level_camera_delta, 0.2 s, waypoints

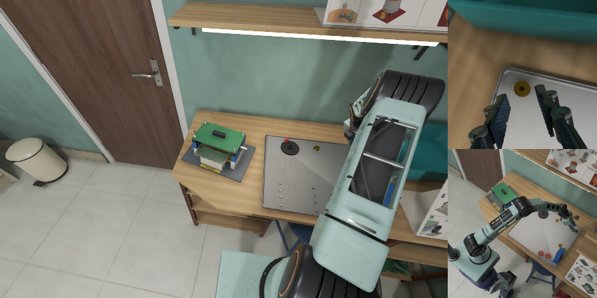R 615 661 574, 47 87 17, 34 0 -94, 39. Base. Camera 737, 0 77 64, 100 0 0

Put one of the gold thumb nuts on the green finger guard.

R508512503500500500500 B500500500
